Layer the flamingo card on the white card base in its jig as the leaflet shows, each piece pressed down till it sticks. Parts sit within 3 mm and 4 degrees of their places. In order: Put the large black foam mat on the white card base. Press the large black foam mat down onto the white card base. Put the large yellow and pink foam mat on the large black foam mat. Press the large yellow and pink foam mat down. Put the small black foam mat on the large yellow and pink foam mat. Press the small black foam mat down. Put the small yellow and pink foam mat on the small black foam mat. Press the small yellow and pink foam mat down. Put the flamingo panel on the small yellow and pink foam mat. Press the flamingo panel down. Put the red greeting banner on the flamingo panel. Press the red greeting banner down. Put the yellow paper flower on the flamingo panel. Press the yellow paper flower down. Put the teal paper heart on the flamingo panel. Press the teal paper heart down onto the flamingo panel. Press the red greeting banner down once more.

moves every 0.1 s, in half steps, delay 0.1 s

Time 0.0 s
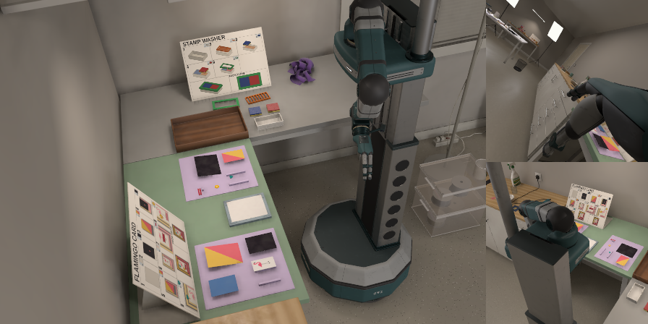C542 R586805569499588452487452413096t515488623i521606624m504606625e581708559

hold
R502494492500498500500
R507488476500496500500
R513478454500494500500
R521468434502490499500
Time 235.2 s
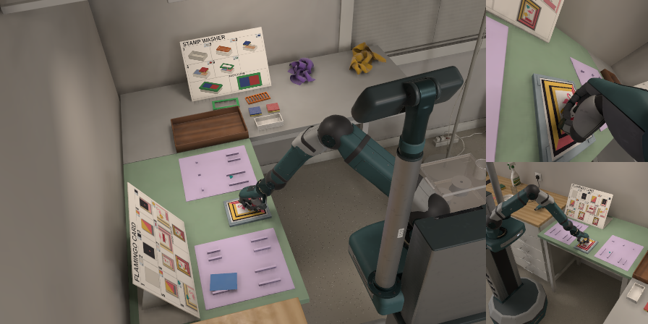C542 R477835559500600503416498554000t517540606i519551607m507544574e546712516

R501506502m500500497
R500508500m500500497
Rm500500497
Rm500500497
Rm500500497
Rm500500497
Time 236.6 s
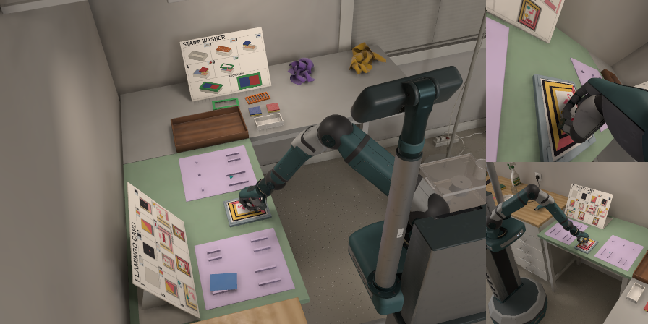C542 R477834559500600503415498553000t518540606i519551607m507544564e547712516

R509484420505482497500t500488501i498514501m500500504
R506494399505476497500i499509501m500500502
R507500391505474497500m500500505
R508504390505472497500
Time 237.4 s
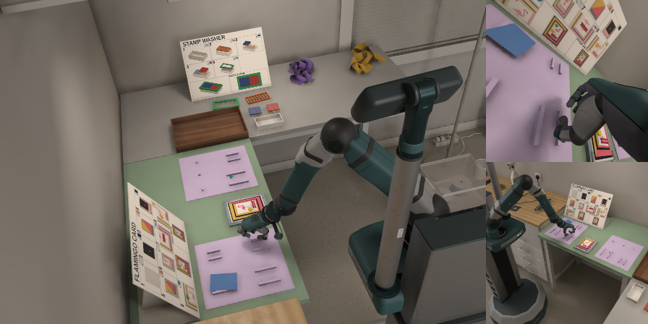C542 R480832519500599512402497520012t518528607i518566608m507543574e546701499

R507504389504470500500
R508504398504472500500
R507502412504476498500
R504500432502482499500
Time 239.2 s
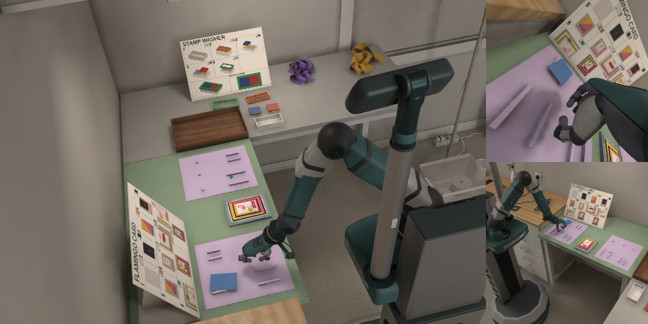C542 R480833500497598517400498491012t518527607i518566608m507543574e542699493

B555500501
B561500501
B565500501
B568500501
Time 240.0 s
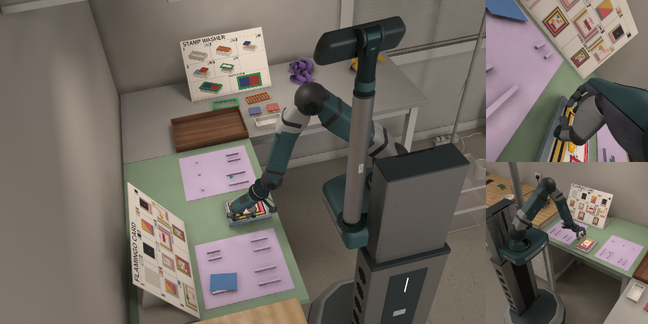C542 R469833550497598517400498490012t518527607i518566608m507543574e531699544

B569500501
B566500501
B563500501
B558500501
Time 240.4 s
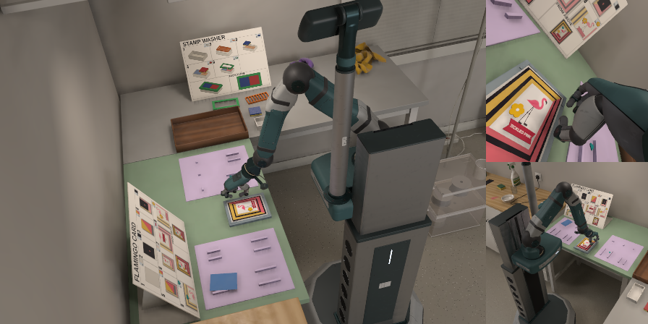C542 R462833578497598517401498490012t518527607i518566608m507543574e524699572

B551500501
B544500500
B537500500
B530500500
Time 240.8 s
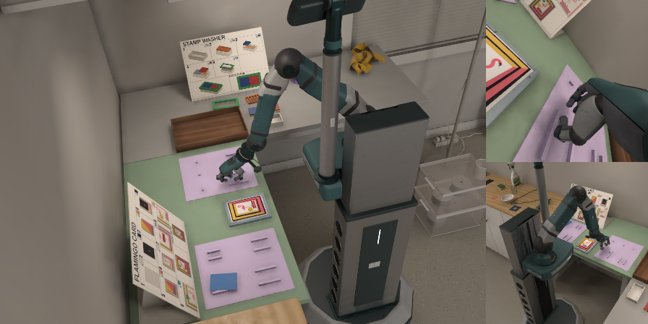C542 R457833600497598517401498490012t518527607i518566608m507543574e519699594

B521500501
B512500500
hold
hold
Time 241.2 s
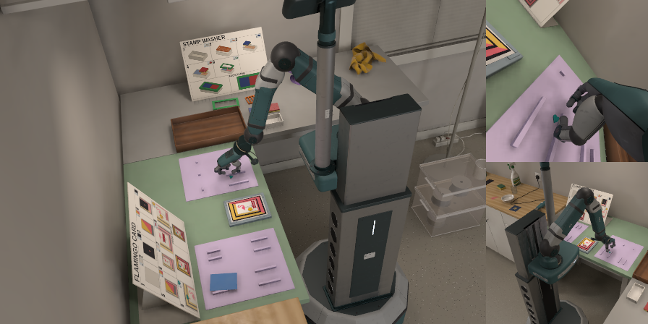C542 R455833609497598517401498490012t518527607i518566608m507543574e517699603

hold
hold
R507504508503498501500
R513508511505496502500
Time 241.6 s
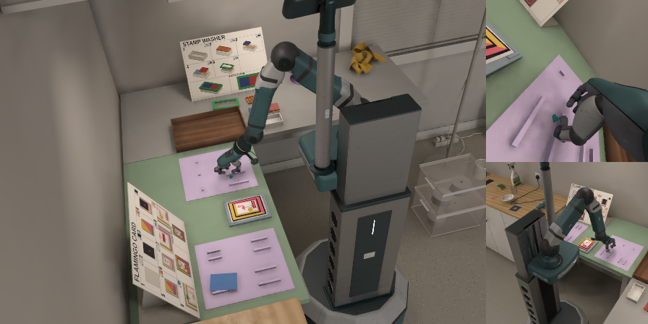C542 R455833609497598517401498490012t518527607i518566608m507543574e517699603

R510514506
R504516500502498499500
R501518497
R502518499
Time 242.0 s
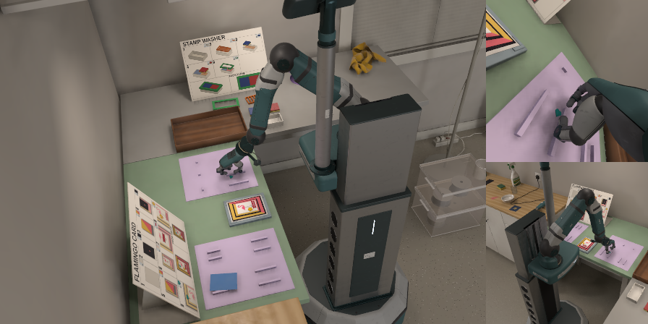C542 R457835611496598520401498488012t518527607i518566608m507543574e516700604

R500516500
R500512500
R500508500
hold
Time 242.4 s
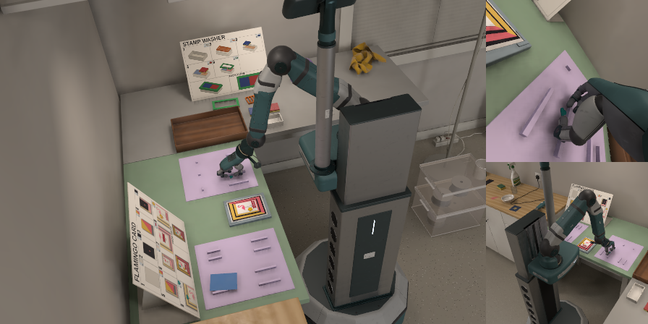C542 R457839610496598520401498487012t518527607i518566607m507543574e514703604

hold
hold
R500498500503498501500i499501500
R502498499503496501500
R502500499503496501500
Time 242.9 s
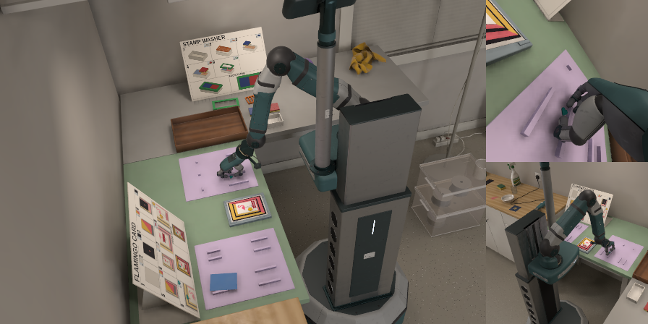C542 R457839611496598520401498487012t518527607i518566608m507543574e513703604

R500500500
hold
Ri500499500
Rt500505500i501495500
hold
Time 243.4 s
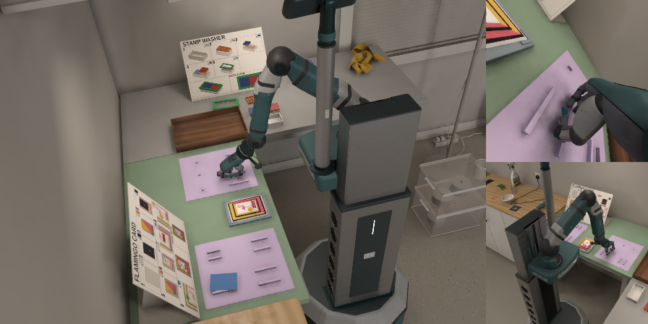C542 R457839610495598521401498485013t518527607i517567608m507543574e513703604

Ri501495500
Ri500495500
Ri500495500
Rt500501500i500495500
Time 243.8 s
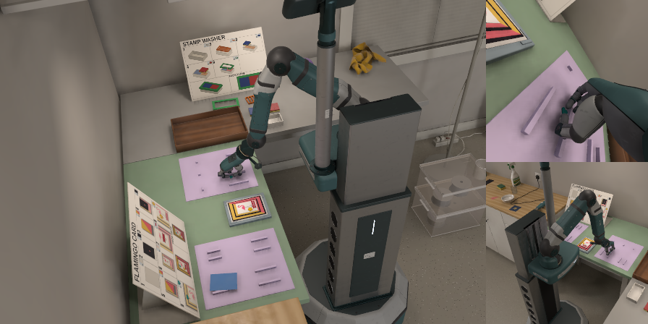C542 R457839610495598521401498485005t518532607i518561608m507543574e513703604

Rt500502500i501495500
Rt500499499i500499499
Rt500501498i500498498m500500498
Rt500503498i500497498m500500497
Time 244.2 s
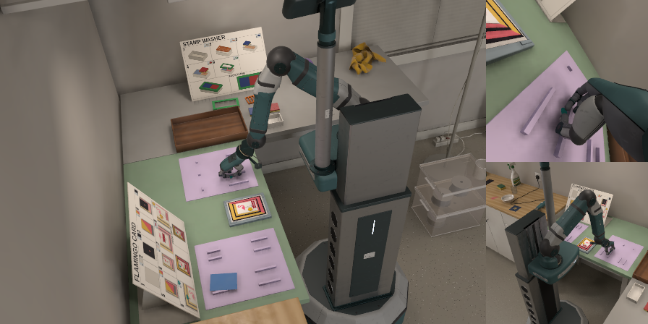C542 R457839610495598521401498485003t518533607i519557608m507543574e513703604

Rm500500497
Rm500500497
Rt500502499m500500497
hold
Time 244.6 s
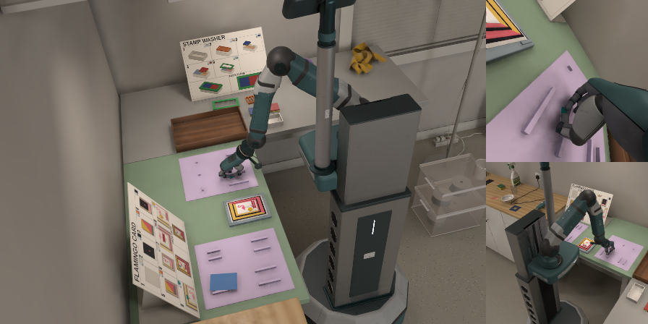C542 R457839610495598521401498485002t518533606i518558608m507543571e513703604

hold
R500496500
R501490497
R501484497
R502478499
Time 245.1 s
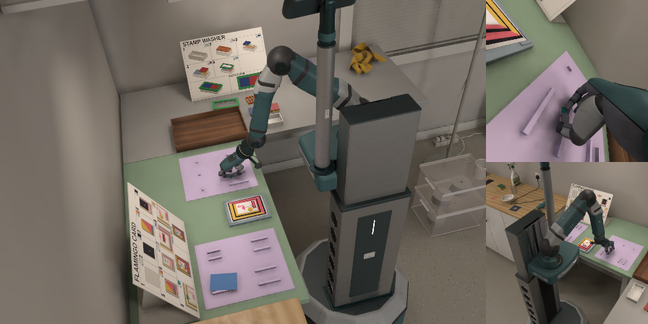C542 R457838610495598521401498485002t518533607i518558608m507543569e514702604

R502474499
R500472500
R500480500
hold
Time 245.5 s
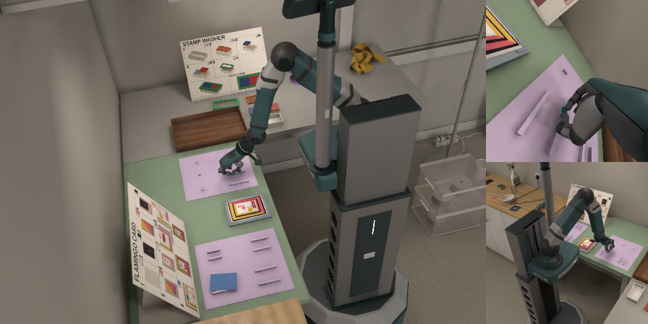C542 R457833610495598521401498485002t518533607i518558608m507543569e517698603

hold
hold
R503500489
R505498477497498499500
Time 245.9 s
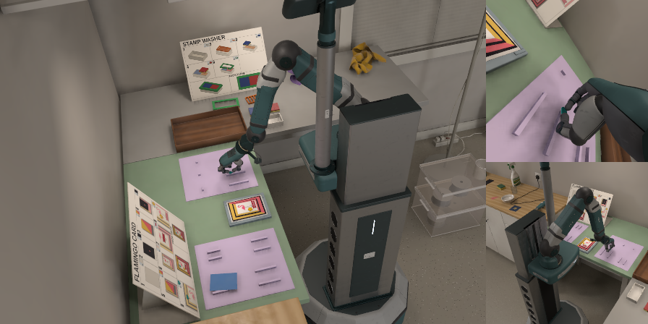C542 R457832610495598521401498485002t518533607i518558608m507543569e518698603

R508498461497496499500
R511498446496492500500
R515496423493490499500
R518494404492488498500
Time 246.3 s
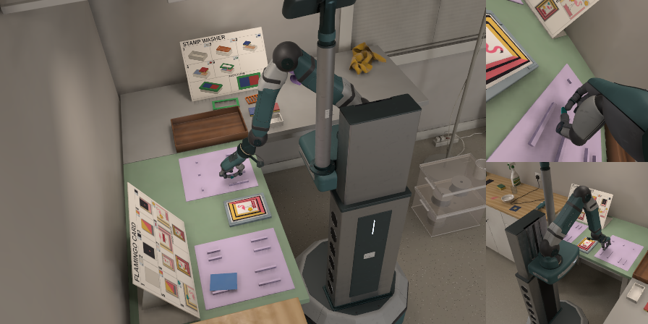C542 R459832601494598518402498481002t518533607i518558608m507543569e519697600

R521494393492486498500
R522496390492484498500
R520494391492484498500
R519494394492486498500
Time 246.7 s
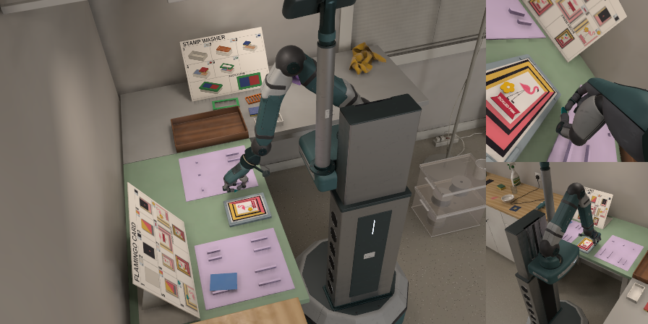C542 R463831579494599512404498471002t518533607i518558608m507543569e520695590

R519498405492488498500
R516504425495490498500
R509512450496492497500
R506516469
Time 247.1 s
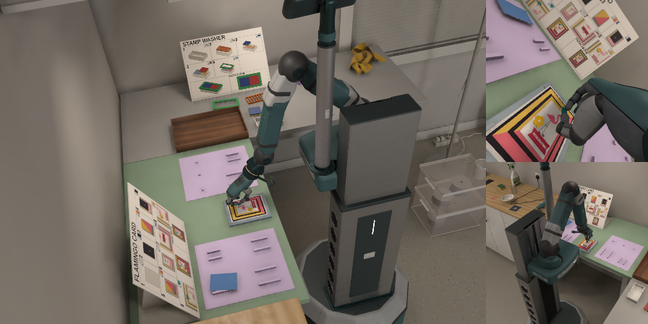C542 R466831562495600508407498462002t518533607i518558608m507543569e522695581

R504516486
R502514495498500501500
R501508497
hold
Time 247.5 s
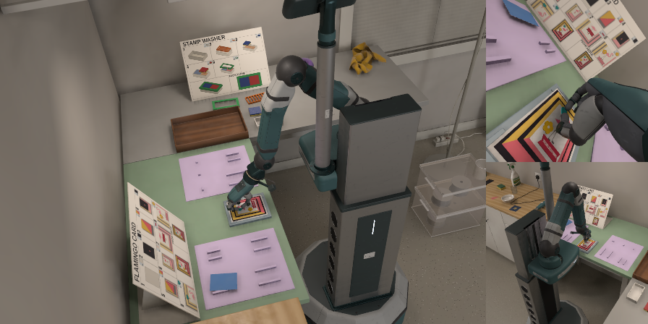C542 R466834559495600507408498462002t518533607i518558608m507543569e520698578

hold
hold
R500502500
R500506500
R500506500
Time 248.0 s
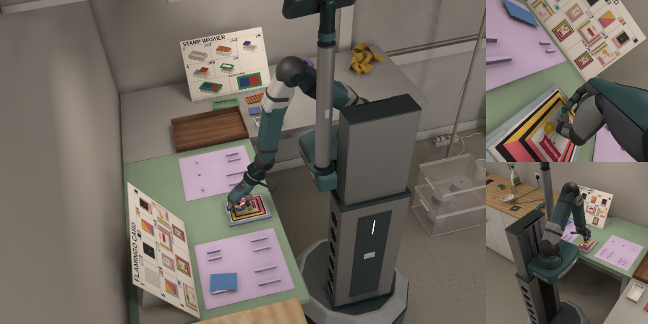C542 R466834559495600506408498462002t518533607i518558608m507543569e520698578

R500504500
hold
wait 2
Rt500501499i500498499
Rt500499500i500499500
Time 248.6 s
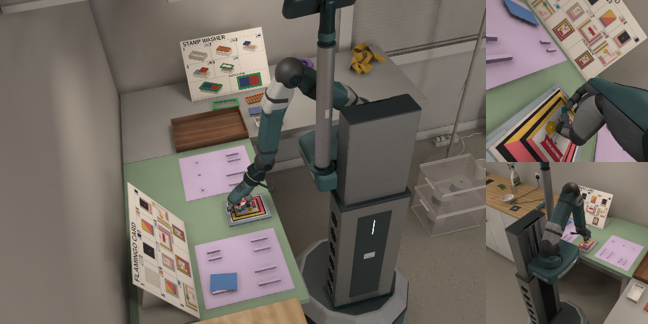C542 R466835559495600506408498462002t518533607i518558608m507543569e519699578

Rt500498500i500502500
Rt500495502i499505500
Rt500491501i499511500m500500501
Rt500494501m500500502
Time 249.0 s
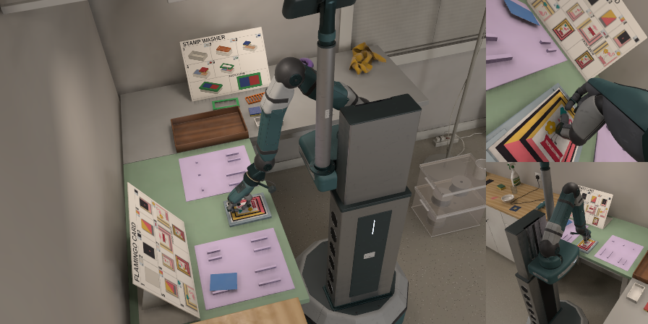C542 R466835559495600506408498462005t518531607i518559608m507543569e519699578

Rt499497499m500500504
Rm500500504
R500498500
R500494500
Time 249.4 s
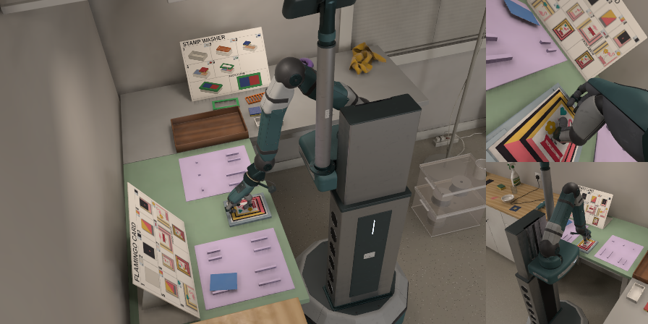C542 R466835559495600506408498462015t517525607i517568608m507543572e519699578

R500492500
hold
hold
hold
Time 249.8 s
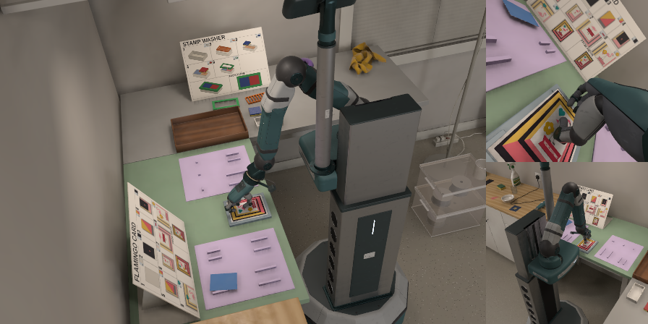C542 R466834559495600506408498462015t517525607i517568608m507543574e520698578

R504502498t501505500i501495500
hold
Ri500495500
R502500499i500495500
Rt500501500i500495500
